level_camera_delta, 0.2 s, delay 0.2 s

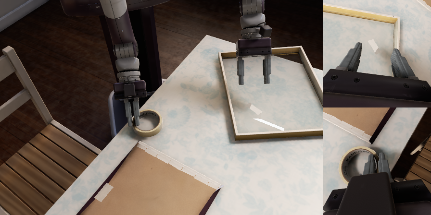R -148 726 583, 5 67 -74, -100 -3 -9, 11. L 222 667 672, -2 70 -71, -100 0 3, 65. Camera 755, -7 75 66, 100 9 0

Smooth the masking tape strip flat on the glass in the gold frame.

R500500512500526500499 L500500500
